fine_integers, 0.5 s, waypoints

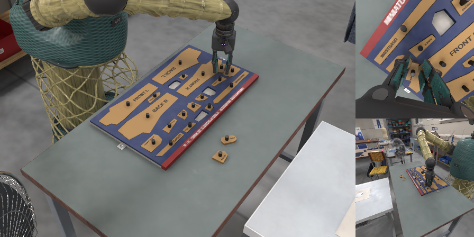R 650 63 41, 0 0 -100, -92 -40 0, 32. Base. Camera 1214 -1047 996, -40 58 -71, 83 56 -1
64955,6329,4124,-26291,17150,-12,3200,0,0,0

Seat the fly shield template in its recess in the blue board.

64914,6278,3663,-26342,17168,22,0,-3,0,-4
